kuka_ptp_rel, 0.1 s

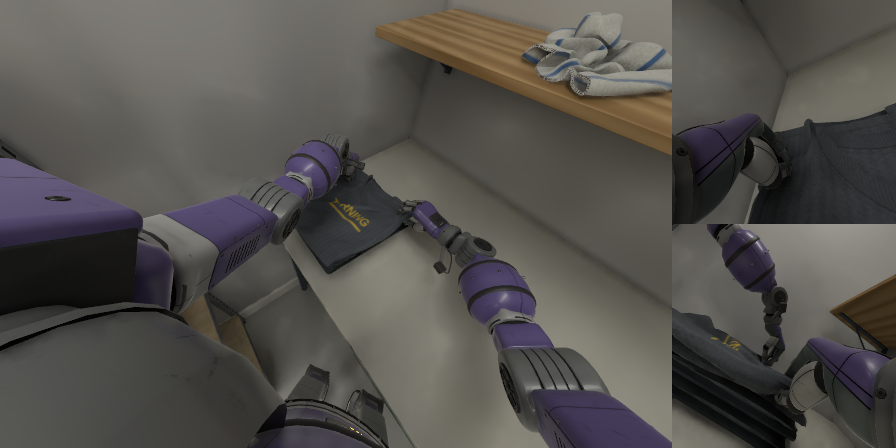R joints 37 10 -28 48 -59 44 71, 539 4 875, 38 60 -70, 37 59 71, 4, tips 15 40 123, 16 59 126, 4 57 126, -13 50 122. L joints 55 8 -12 38 14 -47 0, 639 214 866, 0 0 -100, -100 2 0, 0, tips 18 -46 121, 23 -59 126, 4 -57 125, -12 -53 122. Torso joints 538. Base. Head 23 54. Camera 72 28 1423, 54 23 -81, 39 -92 0

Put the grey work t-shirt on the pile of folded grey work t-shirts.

R: GRIP(0.0)
L: PTP_REL {A1 -1.02, A2 0.26, A3 0.03, A4 2.17, A5 -0.24, A6 -0.29, A7 0.42}
